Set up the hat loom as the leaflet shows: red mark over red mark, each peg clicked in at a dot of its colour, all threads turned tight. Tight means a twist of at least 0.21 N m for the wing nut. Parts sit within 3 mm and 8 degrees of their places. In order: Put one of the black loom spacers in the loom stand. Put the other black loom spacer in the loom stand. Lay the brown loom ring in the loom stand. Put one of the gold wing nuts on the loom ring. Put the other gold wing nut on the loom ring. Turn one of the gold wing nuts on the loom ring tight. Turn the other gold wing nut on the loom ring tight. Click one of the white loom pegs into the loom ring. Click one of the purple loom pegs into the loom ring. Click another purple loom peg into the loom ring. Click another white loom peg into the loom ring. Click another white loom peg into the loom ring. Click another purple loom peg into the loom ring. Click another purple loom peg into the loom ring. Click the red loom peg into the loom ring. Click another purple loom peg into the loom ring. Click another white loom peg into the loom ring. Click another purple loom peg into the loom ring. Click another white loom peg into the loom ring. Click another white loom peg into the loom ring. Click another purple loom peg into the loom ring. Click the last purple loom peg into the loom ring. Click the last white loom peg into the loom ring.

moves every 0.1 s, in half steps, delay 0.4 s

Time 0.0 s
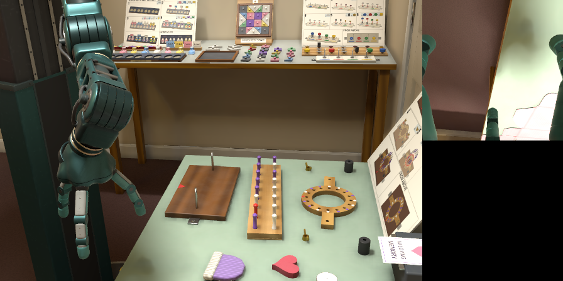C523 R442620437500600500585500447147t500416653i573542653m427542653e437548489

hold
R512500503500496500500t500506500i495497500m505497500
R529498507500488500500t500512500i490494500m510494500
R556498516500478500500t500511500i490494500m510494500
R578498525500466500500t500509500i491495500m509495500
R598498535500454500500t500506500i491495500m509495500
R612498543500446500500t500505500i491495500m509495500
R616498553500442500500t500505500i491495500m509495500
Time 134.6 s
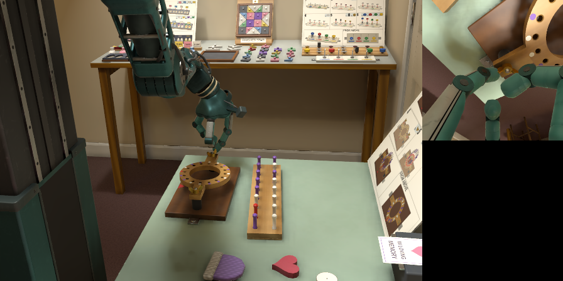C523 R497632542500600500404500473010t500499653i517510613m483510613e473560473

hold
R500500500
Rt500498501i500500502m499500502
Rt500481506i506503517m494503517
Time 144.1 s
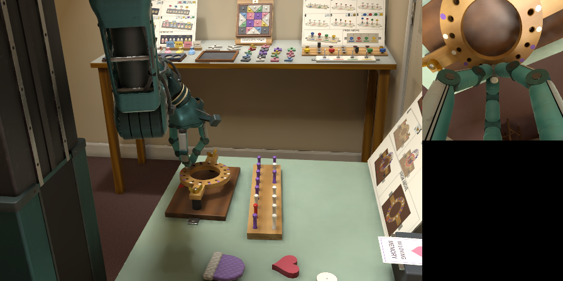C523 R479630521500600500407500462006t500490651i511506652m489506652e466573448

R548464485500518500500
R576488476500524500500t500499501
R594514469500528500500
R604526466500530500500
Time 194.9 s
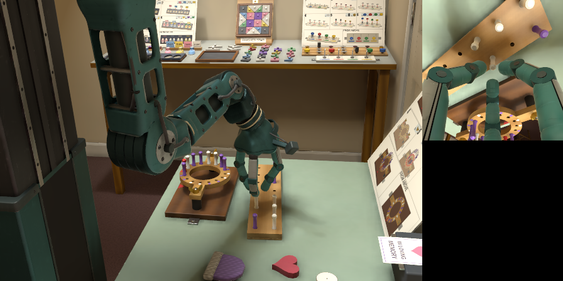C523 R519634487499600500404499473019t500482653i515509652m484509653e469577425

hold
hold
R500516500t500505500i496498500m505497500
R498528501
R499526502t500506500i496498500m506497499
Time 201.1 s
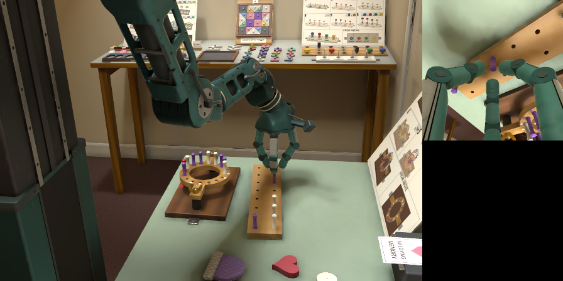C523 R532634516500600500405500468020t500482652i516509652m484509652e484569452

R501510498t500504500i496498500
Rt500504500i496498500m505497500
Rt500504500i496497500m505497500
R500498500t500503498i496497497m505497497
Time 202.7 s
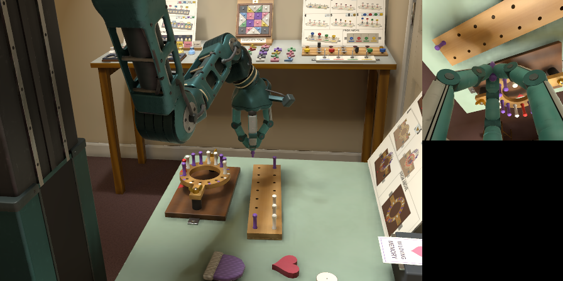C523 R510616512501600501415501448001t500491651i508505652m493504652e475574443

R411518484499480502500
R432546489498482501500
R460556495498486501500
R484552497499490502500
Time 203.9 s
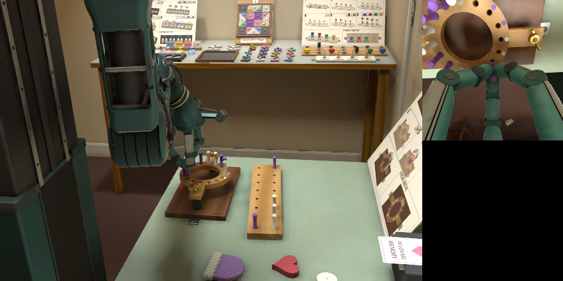C523 R479626507500600500430500428001t500491651i508505652m493504652e467576429

R500518500
R501522498
R501526498
R499522496
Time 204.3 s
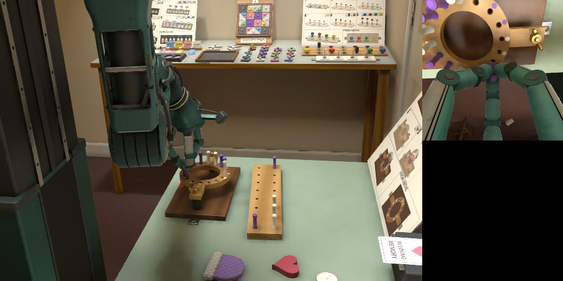C523 R479628507500600500430500428001t500491651i508505652m493504652e467576429

hold
hold
R501508498t500509495i487492492m513493492
R501506498t500499500i499500500m501500500
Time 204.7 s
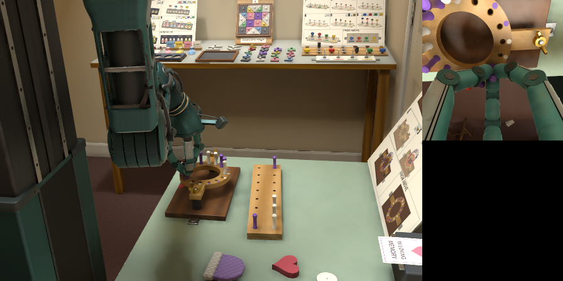C523 R479630507500600501430501428001t500491651i508505651m493504651e467576429

R501502498i501500500m499500500
R501500498t500499500i501501500m499501500
R500498500t500499500i501501500m499501500
R500492500t500498500i502501500m498501500
R500474500t500493500i505503500m493504500
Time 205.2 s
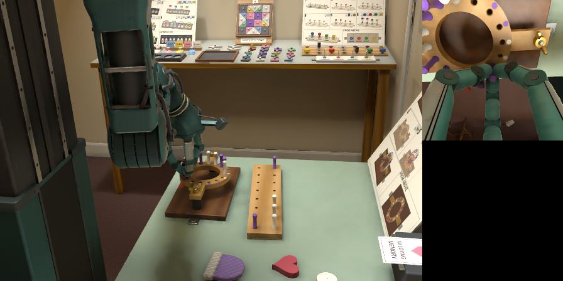C523 R479630507500600500430500428004t500489652i509505652m492505652e467577428

R503456497500502500500i505503500
R522454490500512500500
R545462482500524500500t500499501
R571484471500534500500
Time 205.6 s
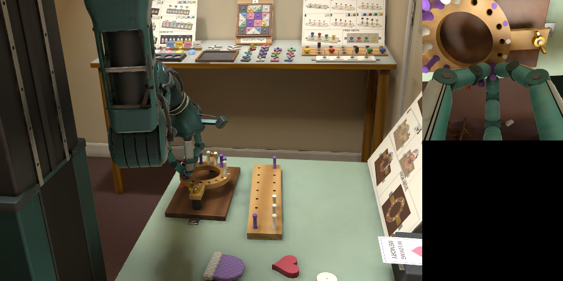C523 R479628507500600500430500428010t500486652i512507652m489506652e467577429

R590506464500540500500
R597520460500542500500
R598524458498542499500
R598524458498540499500
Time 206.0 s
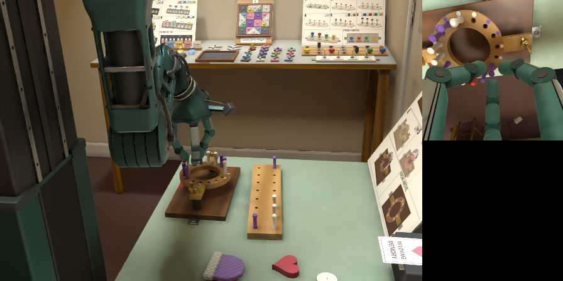C523 R490621502500600501417500444020t500482653i516509652m484509652e468577428

R597522460501540498500
R590524464499538498500
R578524469499534498500
R559526476499528498500
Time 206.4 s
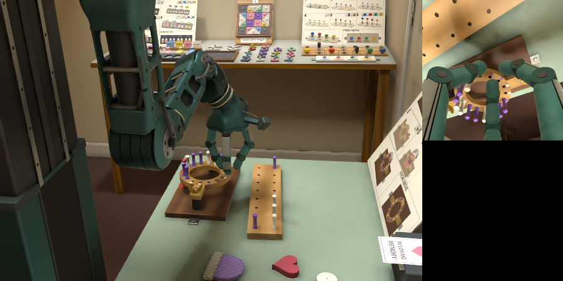C523 R509625494499600500405499468020t500482653i516509652m484509652e470577427

R540528483501520498500
R519522493501512498500
R505516497
R500510500
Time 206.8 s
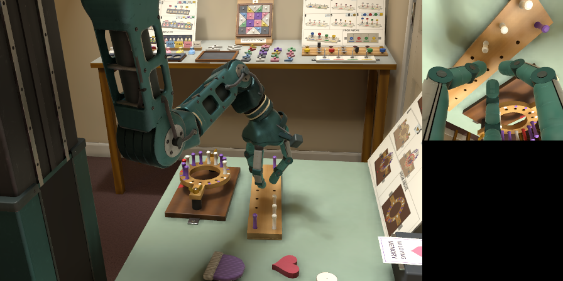C523 R527631487499600500400499495020t500482653i516509652m484509652e473576430

hold
hold
hold
R498514501t500505500i496498500m504498500
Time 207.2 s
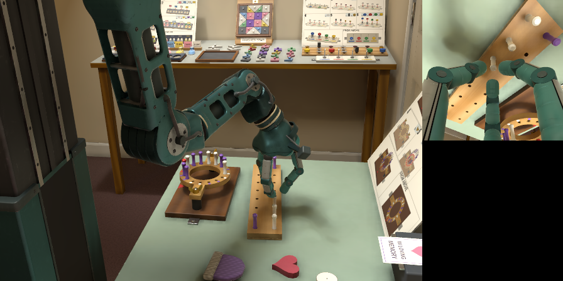C523 R529634486500600500400500499020t500482653i516509652m484509652e474576431

R498528501
R498528499t500505500m504498500
R500518500t500505500i496498500m504498500
R500508500t500505500i496498500m504498500
Rt500505500i496498500m504498500
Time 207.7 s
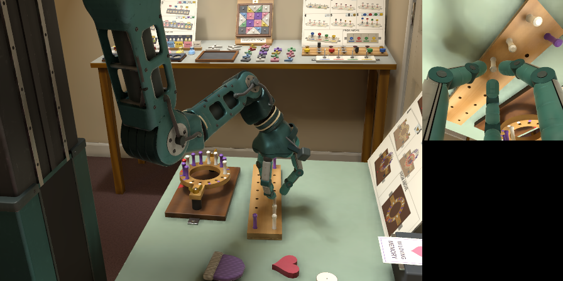C523 R528637486500600500400500499014t500485653i513508652m486508652e474576431

R500500500t500505500i496498500m504498500
R500498500t500505497i495497497m506497497
R500490500t500512492i485491489m515491489
R498478501500496500500t500519487i476486481m524486481
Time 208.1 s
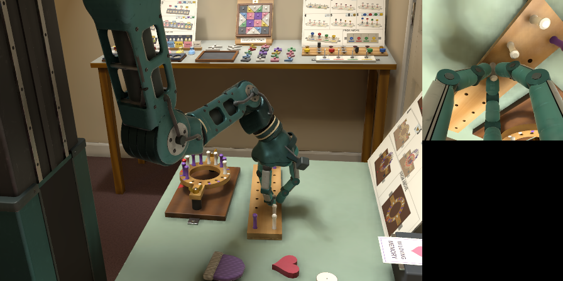C523 R528640486500600500400500499006t500490653i510506653m490506653e474576431

R484470506500484500500t500520487i475486480m525486480
R466468511500470500500i475486481m524486482
R446470520500460500500
R434472525500452500500
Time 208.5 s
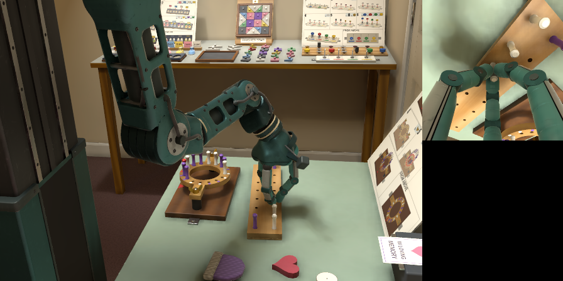C523 R528637486500600501400500497001t500493652i509505652m492505652e474576431

R429476527500450500500
R427480529499448502500
R427480529499448502500
R428480527501450502500
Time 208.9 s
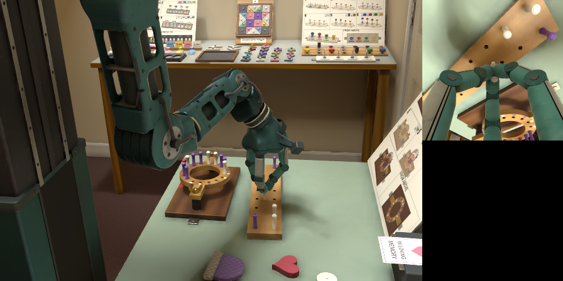C523 R519631489500600500403500474001t500493651i509505651m492505651e470577426

R428478527501450502500
R428480527499450502500
R432484526500454500500
R441490522501460502500
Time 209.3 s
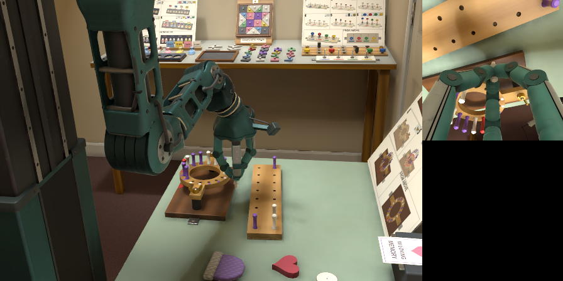C523 R502626496500600500424500436001t500493651i509505651m492505651e468577423

R453500518501466502500
R467508513501476502500
R484516506499488502500
R496520501500496500500
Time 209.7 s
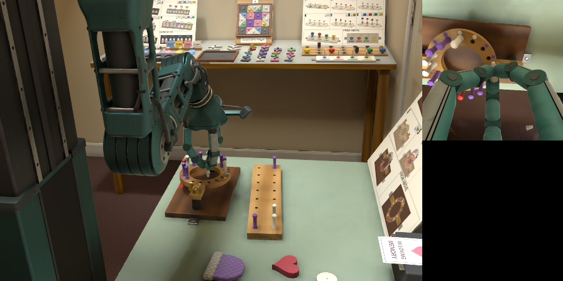C523 R487622502500600500450500413001t500493651i509505651m492505651e468577422

R500514500
hold
hold
hold
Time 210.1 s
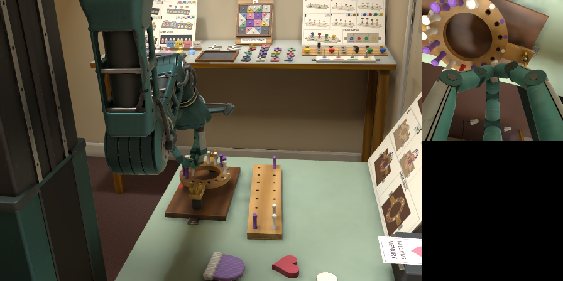C523 R482625504500600500461500408001t500493651i509505651m492505651e468577422

R502502501
R501506502
R499512502
R500518500
R500524500t500518489m524487482
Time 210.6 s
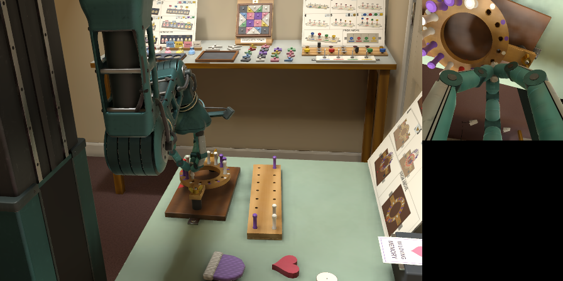C523 R483626504500600500461500408001t500493651i509505651m492505651e468577422

R501526498m524487482
R501522498i475486481m524488482
Rm524488483
Rm524488483
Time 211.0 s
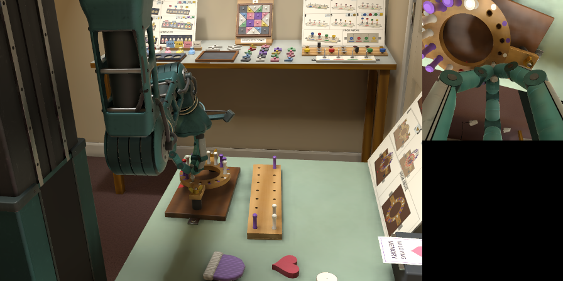C523 R483629504500600500461500408001t500493651i509505651m492505651e468577422

Rm524488483
R501510496t500514492i481489487m519491488
R501508496t500505498i493496497m507497497
R501506498t500499500i501500500m499500500
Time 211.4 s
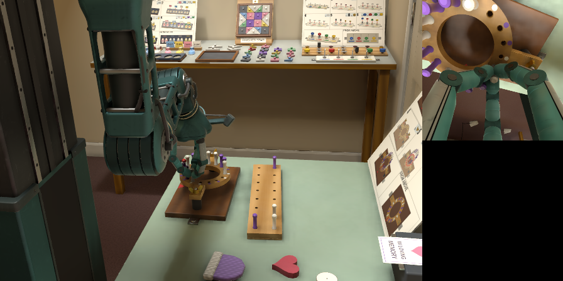C523 R483630504500600501461501408001t500493651i509505651m492505651e468577422

R501502498t500499500
R501500498t500498500i501501500m499501500
R501498498t500498500i501501500m499501500
R501492498t500493500i505503500m495503500
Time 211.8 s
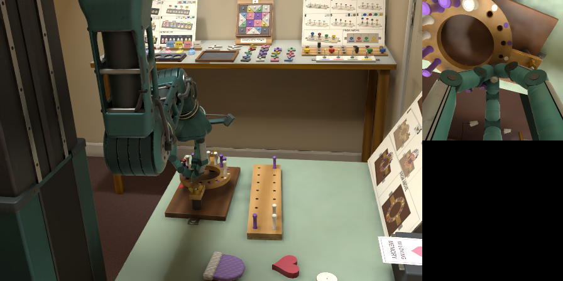C523 R483630504500600501461501408003t500492652i509505652m491505652e468577422

R501474498t500492500i506503500m493504500
R502458499500502500500i504502500m495503500
R520464489500514500500m498501501
R538480478500530500500
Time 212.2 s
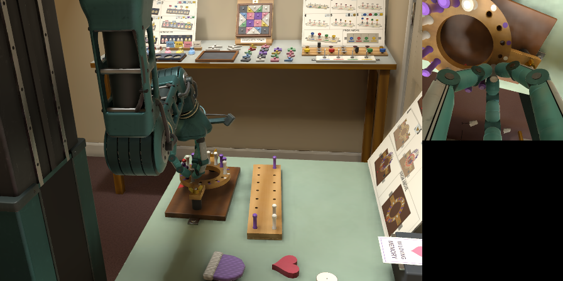C523 R483629504500600500461500408011t500487652i513507652m487507652e468577422

R556494466500542500500i500500501
R566504459500548500500
R571512456500550500500
R572514454498550499500
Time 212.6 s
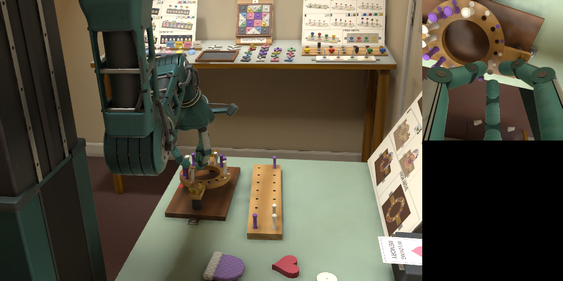C523 R487623501500600500451500413019t500482652i515509652m484509652e467577421

R571514456498552499500
R571514456498552499500
R571514456499550498500
R569514456499550498500
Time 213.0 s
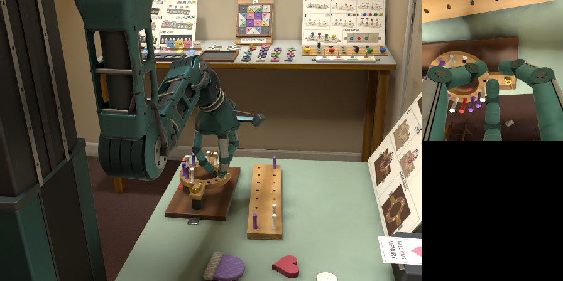C523 R502624492499600501422500437019t500482652i516509653m484509653e466577419

R564514460501546498500
R556516466501542498500
R542520477498534499500
R528522483498524499500
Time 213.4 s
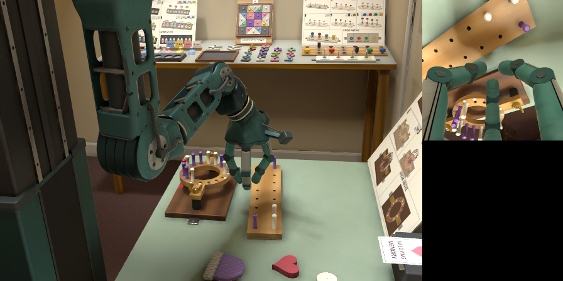C523 R517628482499600500404499471019t500482652i516509653m484509653e467577421

R513520491499512498500
R505516497
hold
R500502500500500500500
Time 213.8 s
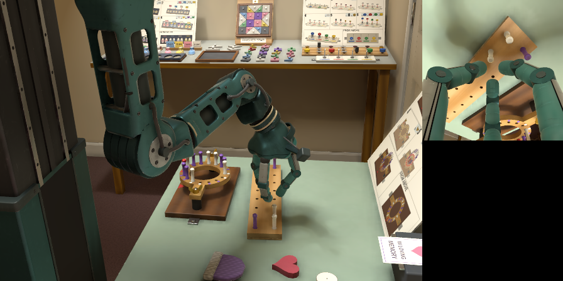C523 R527632476499600501400499497019t500482652i516509653m484509653e469577423

hold
hold
R498514501t500504501i495497500m504497500
R498528501
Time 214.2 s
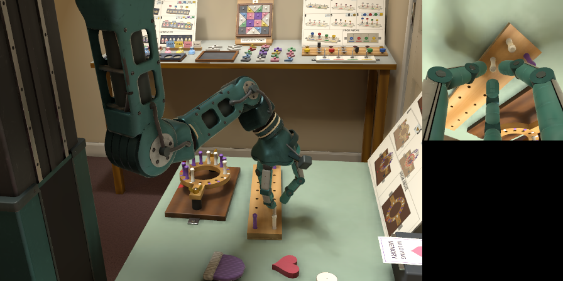C523 R527634476500600500400500498019t500482652i516509653m484509653e469577424

R498528501t500505500i495497500m505497500
R499518502t500506500i495497500m505497500
R500510500t500506500i495497500m505497500
Rt500505500i494497500m505497500
Rt500504498i494497497m505497497
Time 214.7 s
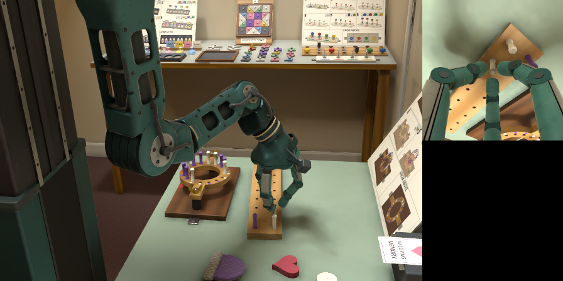C523 R527638476500600500400500498010t500486653i511506653m488507653e469577424

R500498500t500512493i484491489m515491490
R500490500t500519488i475486480m524486482
R495478503t500516491i479488485m520489486
R475466515500504500500t500514492i481489486m519489487
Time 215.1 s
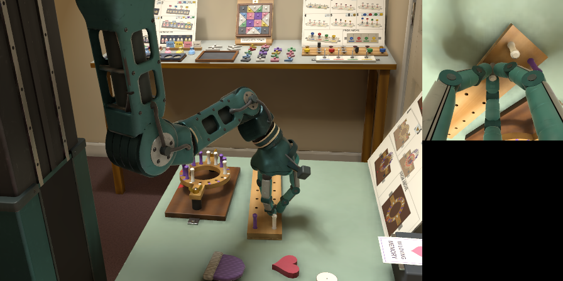C523 R527639476500600500400500498004t500490654i509505654m491505654e469577424

R454458530500508500500
R428460546500512500500t500515491i480488485m520489486
R412464558500514500500t500517490i477487483m522487484
R405468562499514502500t500519488i475486480m524486481
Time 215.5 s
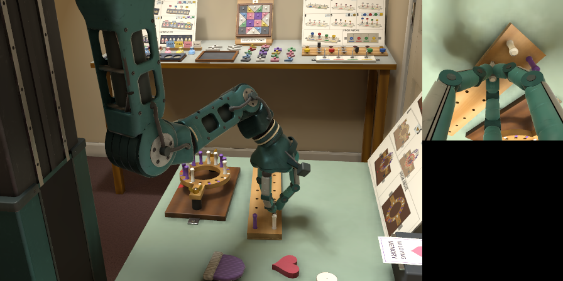C523 R525635478500600500400500499001t500491652i508504653m492505653e469577423

R405470562499514502500t500520487i474485479m525485480
R410472557499514502500
R421478550499512502500
R438492540499508502500
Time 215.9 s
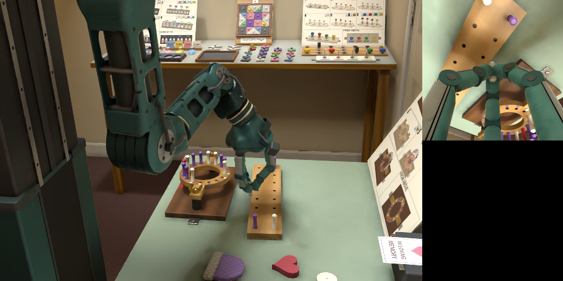C523 R510628487501600501400501508001t500491652i508504653m492505652e469577428

R456506529499506502500
R477516516t500517489i477487482m522487483
R493520504t500514492i481489486m518490487
R500512500
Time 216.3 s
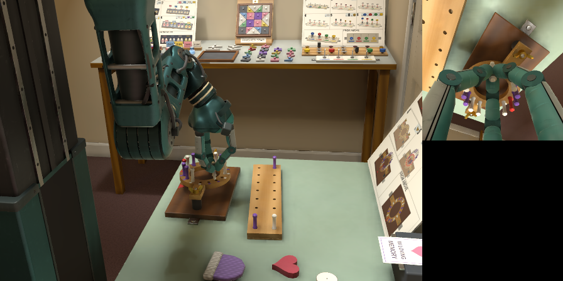C523 R490623500501600500402501517001t500492652i507504653m492505652e468575437

Rt500514492
hold
hold
R498502499
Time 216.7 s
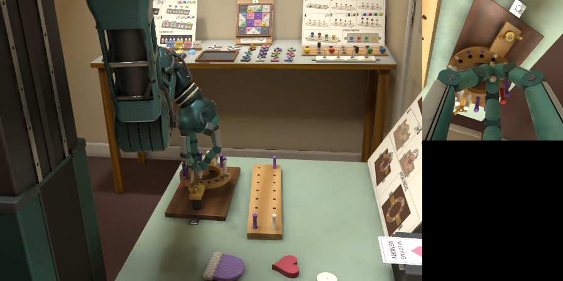C523 R487626502501600500402501519001t500491652i508504652m492505652e468575439

R498506499
R499514498
R501518498
R501522498
R501526498t500515492i480488486m519489487
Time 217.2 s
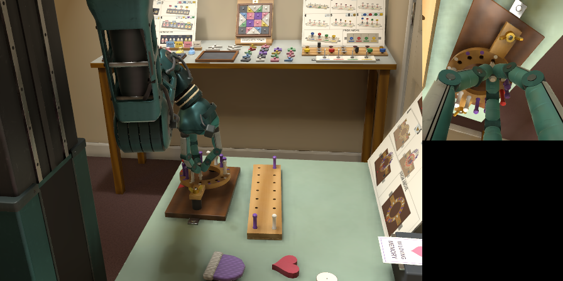C523 R487626502500600500402500519001t500491652i508504652m492505652e468575439

Rt500517490i478487484m522488485
R501516496t500519488i475486481m524486482
Rt500520488i474485480m525486481
R501510498
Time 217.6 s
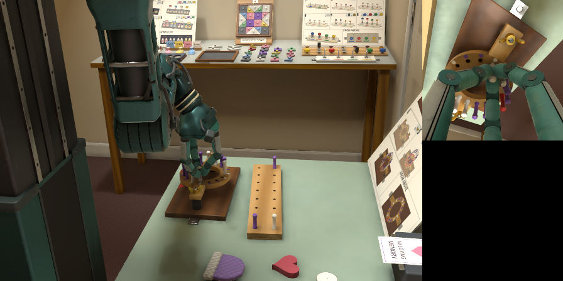C523 R487629502500600501402500519001t500491652i507504652m492505652e468575439

Rt500515492i480489486m519489487
R501508498t500505497i493496496m507496496
R501504498t500499500i501500500m499500500
R501502498t500499500
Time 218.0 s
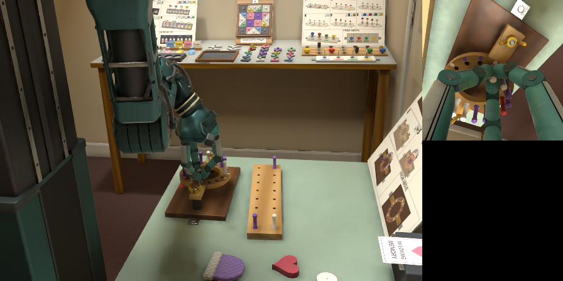C523 R487630501500600501402500519001t500491652i507504652m492505652e468575439

R501500498t500498500i501501500m499501500
R501498498t500498500i502501500m499501500
R501492498t500494500i506503500m495503500
R501474498t500494500i506504500m493504500
R503456503t500495500m495503500
R522452517500492500500m498501500
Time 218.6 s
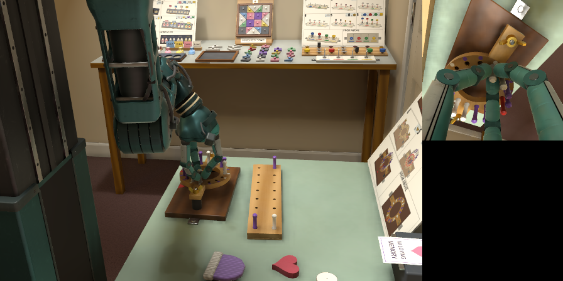C523 R487630501500600500402500519006t500489652i510505652m490506652e468575438

R544460534500482500500
R568482551500474500500
R588502563500472500500
R596512570500470500500
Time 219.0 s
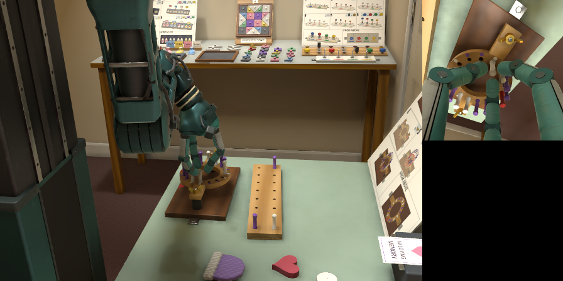C523 R489622502500600500401500516019t500482652i516509652m484509652e468575440

R598516570500468500500
R596516570502470499500
R594518569502470499500
R586522563502472499500
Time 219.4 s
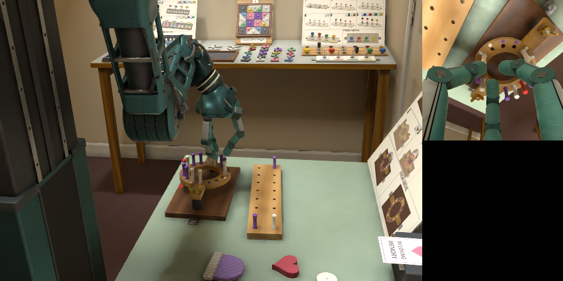C523 R506621515499600500400499496019t500482652i516509653m484509652e474571451

R574528555502474499500
R551536538502480499500
R531540524502486499500
R512532510502492499500
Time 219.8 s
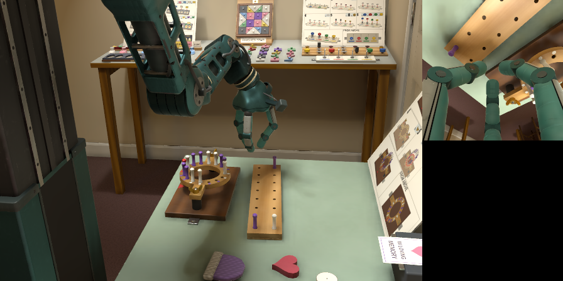C523 R527625530499600499403499474019t500482652i516509653m484509652e485563465

R501520502
hold
hold
hold
